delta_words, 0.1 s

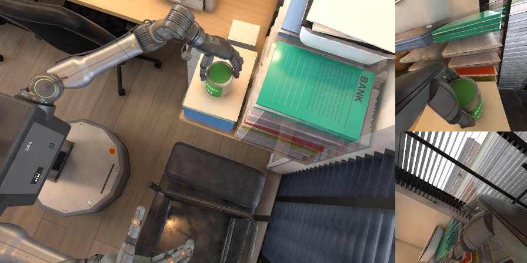R -71 653 -77, 58 -9 81, 82 8 -57, 114, tips 18 -13 147, 25 124 148, 5 125 149, -15 125 145, -33 123 122. L 84 887 410, 9 94 -32, -99 6 -11, 98, tips 18 2 148, 25 -114 150, 5 -114 149, -15 -114 145, -33 -116 126. Camera 1163, 1 97 23, 100 -1 0

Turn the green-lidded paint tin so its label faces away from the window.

R right 0 tipaway 0 L right 0 close 8t500495500i500503500m500505500r500505500l500504502
